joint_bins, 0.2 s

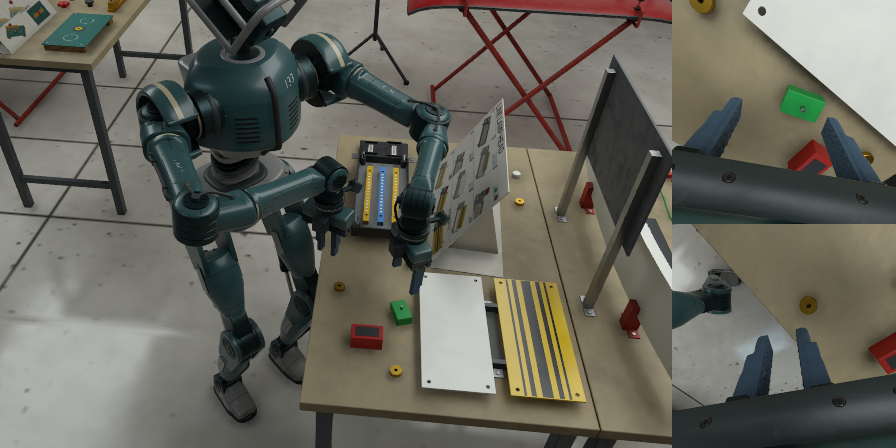R joints 88 20 -94 110 -94 86 -20, 369 -19 119, 0 0 -100, 94 34 0, 25. L joints 80 18 -85 73 -99 90 -54, 534 73 102, -1 0 -100, 95 -32 -1, 80. Torso joints 437. Base. Camera 1160 -691 1092, -57 50 -66, 64 77 3

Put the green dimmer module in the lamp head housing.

128 128 128 128 128 128 128 58 125 109 125 99 125 121 101 185 128 128 128 128
